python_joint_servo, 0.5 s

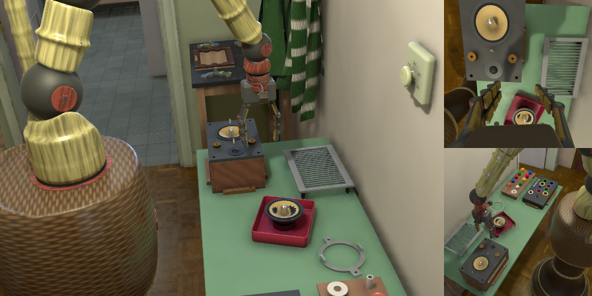R joints -25 26 36 87 1 31 -62, 545 248 184, 0 1 -100, 100 -6 0, 82. Torso joints 371. Base. Camera 187 -1089 956, 15 85 -50, 97 -22 -7
arm.servo_j([-0.444, 0.449, 0.620, 1.521, 0.015, 0.547, -1.077])
arm.gripper.move(0.082)
torso.move(0.371)
base.move(0.000, 0.000, 0.000)

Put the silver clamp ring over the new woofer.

arm.servo_j([-0.219, 0.463, 0.636, 1.523, -0.005, 0.519, -1.344])
arm.gripper.move(0.132)
